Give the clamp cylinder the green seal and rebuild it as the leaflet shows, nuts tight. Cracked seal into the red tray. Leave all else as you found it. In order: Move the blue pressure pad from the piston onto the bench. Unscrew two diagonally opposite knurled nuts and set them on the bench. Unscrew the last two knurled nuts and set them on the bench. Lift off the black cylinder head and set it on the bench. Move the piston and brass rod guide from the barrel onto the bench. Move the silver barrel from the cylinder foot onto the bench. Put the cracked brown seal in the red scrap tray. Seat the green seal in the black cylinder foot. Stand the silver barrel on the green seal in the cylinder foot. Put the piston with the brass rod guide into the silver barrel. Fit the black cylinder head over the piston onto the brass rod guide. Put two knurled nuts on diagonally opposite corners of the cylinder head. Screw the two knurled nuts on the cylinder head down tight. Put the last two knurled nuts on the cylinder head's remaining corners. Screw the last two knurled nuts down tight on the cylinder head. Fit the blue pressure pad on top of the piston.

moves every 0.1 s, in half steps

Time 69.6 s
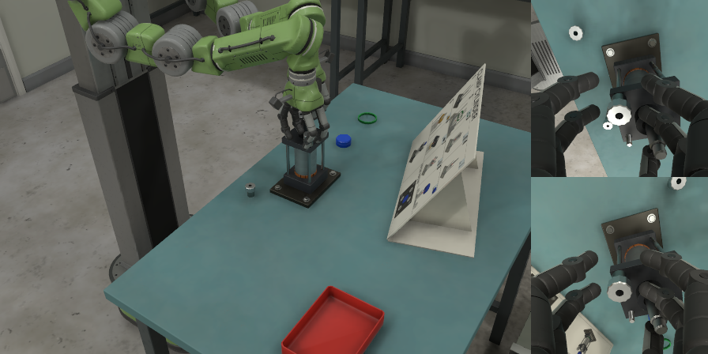C537 R511686533500600500436500576039t518472647i518528647m482528647r482472646e440640559 L515686561500600500564500424039t519528647i518473647m482472647r482528647e472649621

R497498503 L497498503
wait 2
R498498501t500505500i500495500m500495500r500505500 Lt500494500i500506500m500506500r500494500
R500500500500498500500t500511500i500489500m500489500r500511500 L498498501500498500500t500489500i500511500m500511500r500489500
R500500500500496500500t500512500i500488500m500488500r500512500 L498500501500496500500t500488500i500512500m500512500r500488500
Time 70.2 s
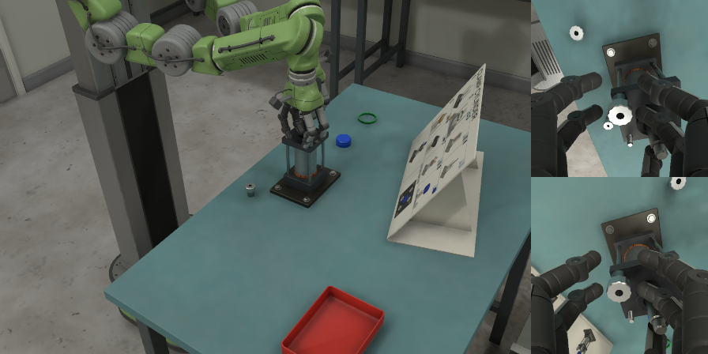C537 R511686533500600500435500576029t518478647i518523647m482523647r482477647e440640559 L515686561500600500565500424029t519522647i518477647m482477647r482523647e472649621

R498500501500494500500t500511500i500488500m500488500r500512500e503500497 L498500501500494500500t500489500i500511500m500512500r500488500e500492500
R498498501500494500500t500503499i500495498m500494498r500506498e503498497 Lt500493497i500512495m500512495r500487495
R498500501500494500500t500511493i500481490m500478489r500522489 L497500503500494500500t500483490i500526485m500530484r500470484
R498500501500492500500t500521486i500468479m500462477r500538477 L497500503500490500500t500475483i500536474m500544470r500456470
